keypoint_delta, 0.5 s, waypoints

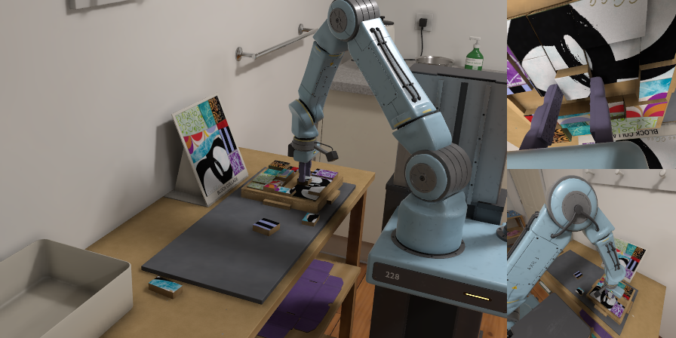R 159 688 1660, 1 100 -1, -42 0 -91, 32. Camera 757, 1 37 93, 100 -3 0

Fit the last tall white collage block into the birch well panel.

R502506499496500492504500509
